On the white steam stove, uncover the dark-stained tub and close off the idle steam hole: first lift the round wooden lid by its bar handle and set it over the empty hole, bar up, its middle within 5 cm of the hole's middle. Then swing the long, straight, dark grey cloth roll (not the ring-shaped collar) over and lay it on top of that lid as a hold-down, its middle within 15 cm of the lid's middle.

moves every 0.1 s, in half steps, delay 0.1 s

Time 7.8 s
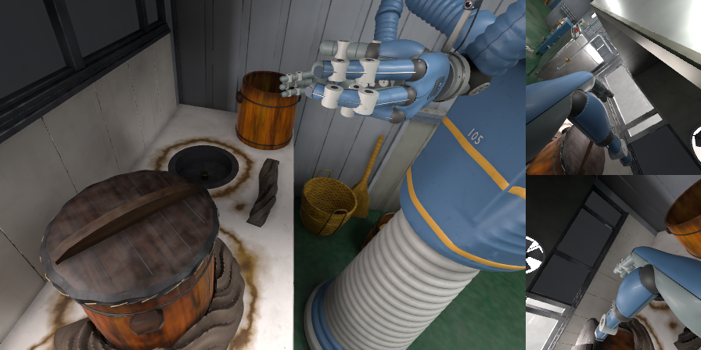C541 R546590483421509440442516580154t526483696i538667699m508668700r478655695e638507563 L530531363403506524524500597153t526518696i541333699m511332700r482435607e621441332

Rm503500500r504425417
Rr504468429
hold
Rr500500491
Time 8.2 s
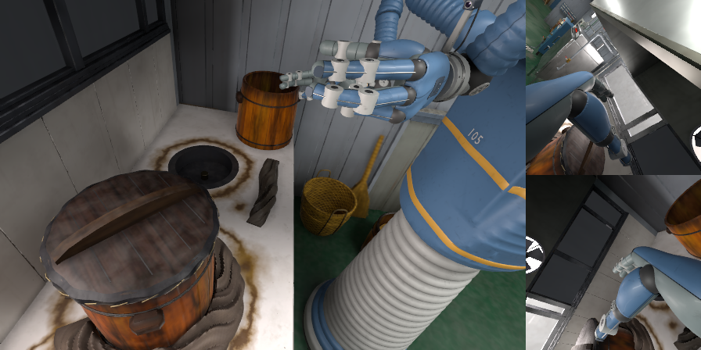C541 R546590483421509440442516580154t526482696i541667699m511668700r482565611e638507563 L530531363403506524524500597153t526518696i541333699m511332700r482435607e621441332

Rr500500498
R504500498 L504500498
R504506498e497510498 L504506498e492514504
R504516498e497518498 L504516498e493524503
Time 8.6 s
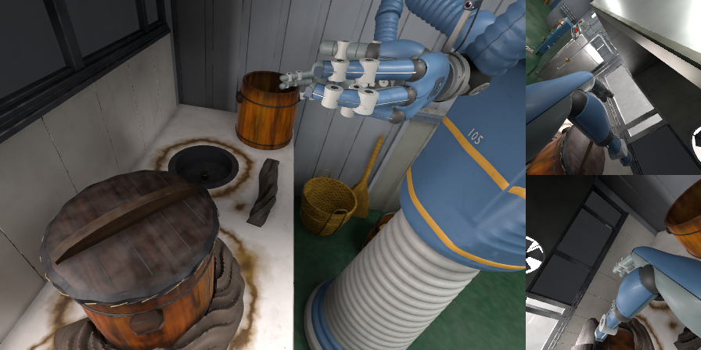C541 R546590483421509440442516580154t526482696i541667699m511668700r482565607e638507563 L530531363403506524524500597153t526518696i541333699m511332700r482435607e621441332

R502526497e497530498 L502528497e494536501
R502536497e497540498 L502536497e494546501
R502544497e497550498 L502546497e491554503
R502554497e492558497 L502556497e485560507
